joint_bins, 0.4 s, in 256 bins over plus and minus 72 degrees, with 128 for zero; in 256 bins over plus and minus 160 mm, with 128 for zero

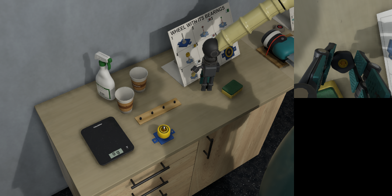R joints 142 44 17 119 113 50 5, 627 -343 62, -1 0 -100, 62 -78 0, 37. Torso joints 634. Base. Camera 188 761 1252, 39 -54 -75, -81 -58 0

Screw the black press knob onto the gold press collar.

124 115 141 129 134 128 140 65 128 128 128 128
